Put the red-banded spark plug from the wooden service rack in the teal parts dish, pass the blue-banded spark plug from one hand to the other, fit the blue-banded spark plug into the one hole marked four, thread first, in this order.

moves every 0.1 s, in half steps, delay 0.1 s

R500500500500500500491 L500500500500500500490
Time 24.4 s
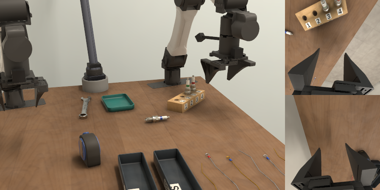C519 R420583474500600504593499537075 L557585529498600501593501537075

R508500503499496498500 L499498503496502500500
R522498509496490497483 L499498507491506500488
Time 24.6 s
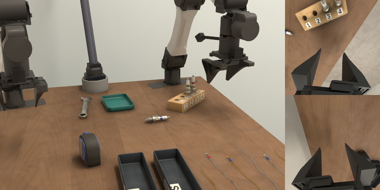C519 R421583474500600503593499538057 L557585529498600500593501537055

R540502518495480494500 L497496515485512501500
R561506527494470492491 L494494523477518503490
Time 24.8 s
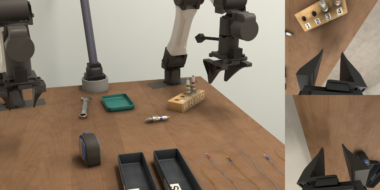C519 R424584475501600502591498542056 L557585530498600498594503534054

R575506533492464493500 L492494529472524503500
R585506535489460492491 L491496531470528502490
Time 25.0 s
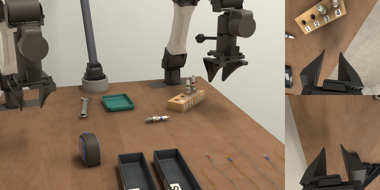C519 R430585478502600501586498552047 L556585532497599490596506527044

R587512539491458491500 L490500532468528503500
R587520539495456494500 L489502535469528505500
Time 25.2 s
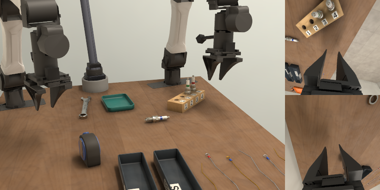C519 R439586481505600499578497562038 L555585535495598480598509517034

R588520536495456494500 L489502535469530505500
R594520535495456494500 L489500535468530503500
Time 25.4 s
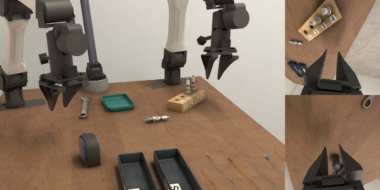C519 R446587484507600497569497573038 L554585538491596472599511507034

R598524533494456492500 L489500535468530503500
R598524533492456493500 L489500535468528503500
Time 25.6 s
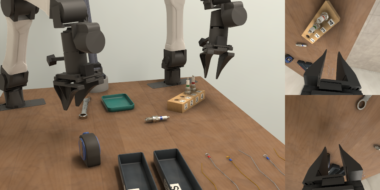C519 R455589488509599496558498581038 L553585542487592464599512496034

R596522534492456493500 L488502533468530503500
R596518534492456493500 L488502533468530503500
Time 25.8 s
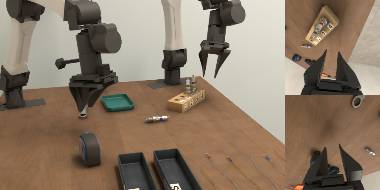C519 R465592492513599495543499590038 L552585546481587454598512483034

R597518531491456491500 L487502536471530504500
R595518532491456491500 L484502539471528506500
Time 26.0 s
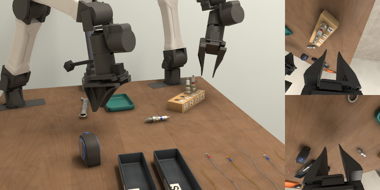C519 R472593494515599495534500594038 L551586548477583450596511475034

R594520535492458493500 L480500540471528506500
R596520534492456493500 L480500540470530507500
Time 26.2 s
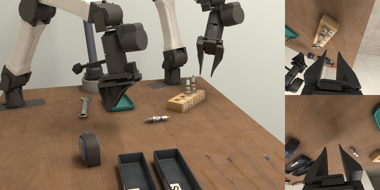C519 R482594499519598494518502598038 L550585553470577444592509463034

R592522536493456495500 L481502537470530507500
R589522538494456496500 L481506537471528508500
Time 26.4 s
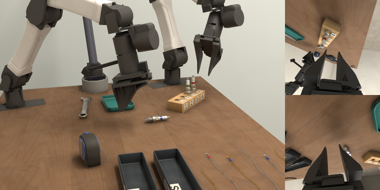C519 R488595501521598495507504600038 L549586555464572441589507455034

R585522540494458496500 L480506535471526508500
R580520538494460496500 L481504532472524507500
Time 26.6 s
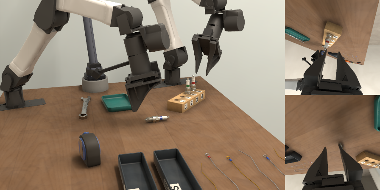C519 R496597504523597495494506600038 L547586559458566438585504447034

R566518533496466497500 L483502524477520507500
R549516525496474497500 L487502518481516507500
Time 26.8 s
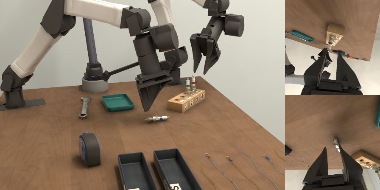C519 R504598507526596496482509598038 L546586562451560436580500440034

R527514518500484500500 L491500509487508505500
R513510512
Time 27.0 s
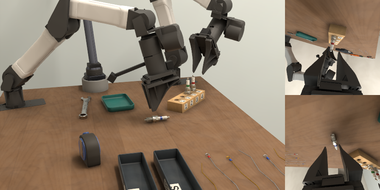C519 R506599508526596496478509597038 L546586562450557436578499438034

L496500500497500504500
R505508504501496502500
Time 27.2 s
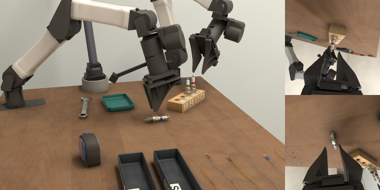C519 R506599509527596497478509597038 L546586563449557435578498437034

hold
R503508505
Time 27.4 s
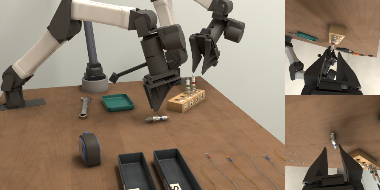C519 R507599508526596497478510597038 L546586563449557436578498437034

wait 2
R500508500502498499500 L493502495498500501500
R498508496501498497500 L489504488497500499500
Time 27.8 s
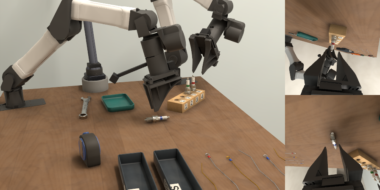C519 R507599508527596497478509597038 L545586562449557436578499437034

R499512498502496495500 L484510481
R499510498502496495500 L477514476496500500500
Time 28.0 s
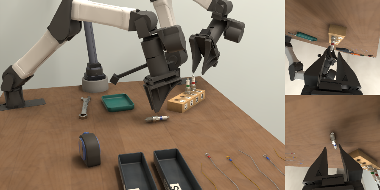C519 R507601508527596497478509597038 L545587561450558435578498437034

R503508496502496490500 L473518473
R506506495502496490500 L475518472496500500500
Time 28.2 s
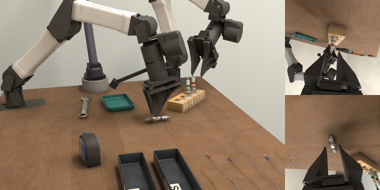C519 R506605508527596499476508597038 L542589559450557435578497437034

R506504495 L480514479
R506498495501498493500 L484512486498500501500
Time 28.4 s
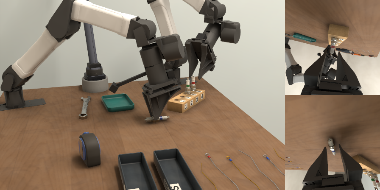C519 R506606508528596500476508597038 L541591557450557435578496437034

hold
R500494496500498496500
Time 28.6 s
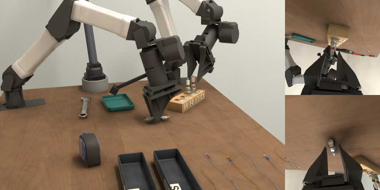C519 R507607508530596500476508597038 L540591556451557435578496437034

hold
R501490497501498497462 L495500498500500500466
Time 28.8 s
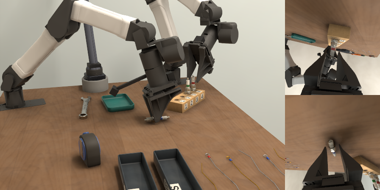C519 R507607508530595500476508597038 L540592556450557435578496437034

hold
L496502500
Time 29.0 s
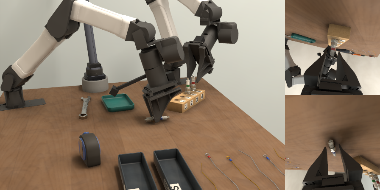C519 R507607508530595500475507597025 L540591555451557434578496437023

hold
R502490495
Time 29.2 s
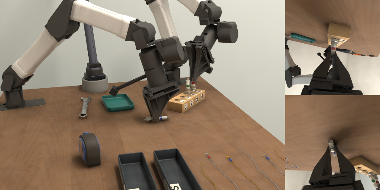C519 R507607508530595500475507597018 L540591555451557434578496437010

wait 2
R503476501498498496500 L500492500497502499500
R505460504 L501478497496502497500
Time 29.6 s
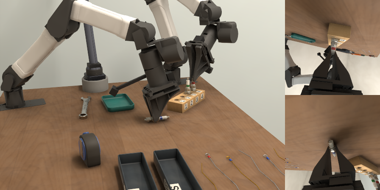C519 R507607509530596500475507597018 L540591555451557434578495437010

R503444505497500495500 L501464497
R506432508 L504456495
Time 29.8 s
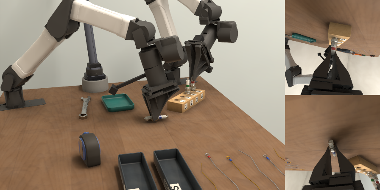C519 R506605509529596501475507597018 L540589556450557435578495437010

R506426508496500493500 L504454494496500497500
R508428507 L503454496
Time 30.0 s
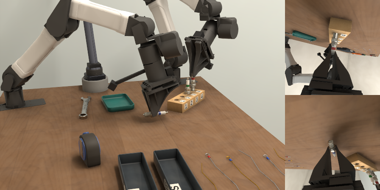C519 R506601510529596501475507597018 L540586555450557435577495437010

R505444504496500497500 L503462496
R504462503 L501472497
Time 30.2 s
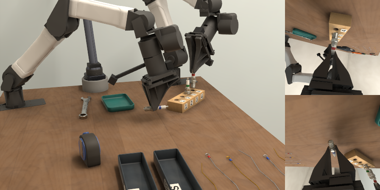C519 R506597510529596500475507596018 L540582555450557434577495437010

R503476501497502499500 L501480497
L501486497
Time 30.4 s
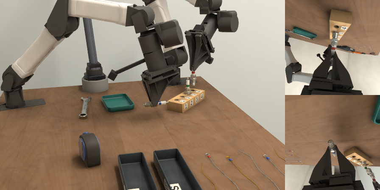C519 R506596511529596500475507596018 L540581555450557435577495437010

hold
hold
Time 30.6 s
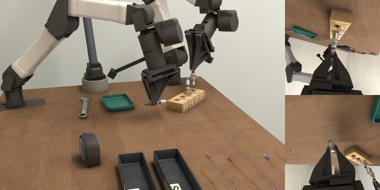C519 R506595510529596500475508596018 L540581555451557434578495437010

hold
R496486500501502493500 L492498497504498498500
R483472502503504485500 L483504497512496496500
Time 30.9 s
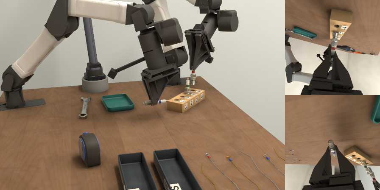C519 R506595510530595500475508597018 L539581555451558435578496437010

R465454511505504475500 L466508495521492496500
R452436511507506465500 L451510491530490498500
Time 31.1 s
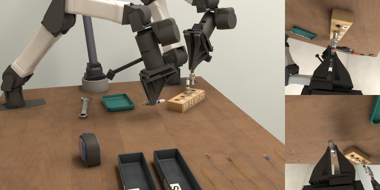C519 R502592512537593503476507597018 L536582554454564439580500439010

R444426513508508458500 L441508485536488500500
R438426516509508455500 L439506482539486498500
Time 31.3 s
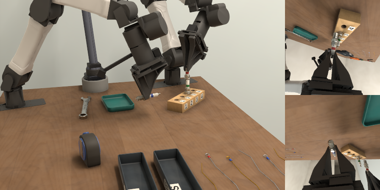C519 R496586513549587504480507598018 L530583553455571446582508443010

R434432520509508457500 L438502480538486496500
R431440524510506459500 L438498475538486494500
